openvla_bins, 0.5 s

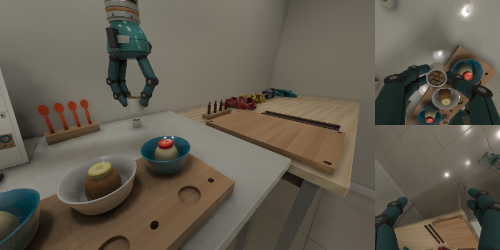R 529 -76 -144, 23 85 48, -96 29 -6, 112, tips 0 -65 145, 12 64 147, -12 63 147. L -122 -60 317, 0 93 38, 94 12 -31, 28, tips 0 23 145, 12 -22 146, -12 -23 146. Base. Head 19 22. Camera 222, 0 -93 -37

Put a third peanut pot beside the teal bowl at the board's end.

128 128 128 128 128 128 228 128 128 128 128 128 128 128 128 128 190 162 63 128 73 106 27 128 128 128 128 128 128 128 128 128 128 128 128 128 128
